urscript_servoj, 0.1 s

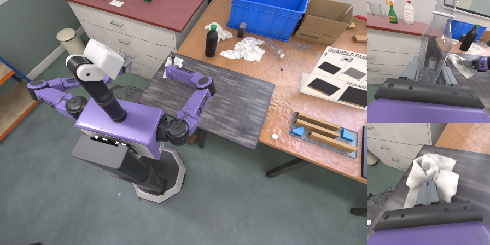R joints 88 18 66 79 22 41 71, 686 -1 855, 75 29 -59, 36 -93 0, 3. L joints 85 85 69 124 -50 30 115, 566 283 963, 94 -31 -14, -32 -95 0, 50. Torso joints 720. Base. Camera -200 -372 1823, 42 15 -90, 27 -96 -4
servoj([1.5433, 0.3154, 1.1467, 1.3740, 0.3768, 0.7221, 1.2444]) # right
rq_move(246) # right
servoj([1.4883, 1.4827, 1.1995, 2.1594, -0.8654, 0.5263, 1.9996]) # left
rq_move(120) # left
set_torso([0.720])
set_base([0.000, 0.000, 0.0000])

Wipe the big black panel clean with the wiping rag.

servoj([1.5324, 0.2998, 1.1438, 1.3363, 0.4083, 0.7005, 1.2291]) # right
rq_move(255) # right
servoj([1.4872, 1.4627, 1.1995, 2.1370, -0.8605, 0.5228, 2.0064]) # left
rq_move(136) # left
set_base([0.020, 0.000, 0.0003])
